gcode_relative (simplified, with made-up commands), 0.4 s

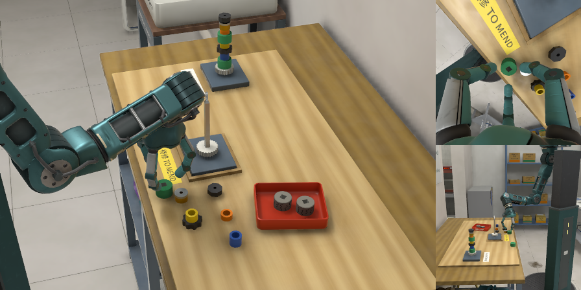R 98 373 66, 0 0 -100, 100 -9 0, 49, tips 0 -33 152, 28 16 152, -29 16 153. Base. Camera 878 -333 962, -52 59 -62, 75 67 0

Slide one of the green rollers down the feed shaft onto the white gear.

G91 G1 X0.2 Y-0.5 Z-10.7 A0.0 B-0.2 C0.2 S44.5
M100 (thumb) 0.0 1.6 0.0
M100 (index) -1.9 -1.1 -0.7
M100 (middle) 3.0 -1.7 -0.6
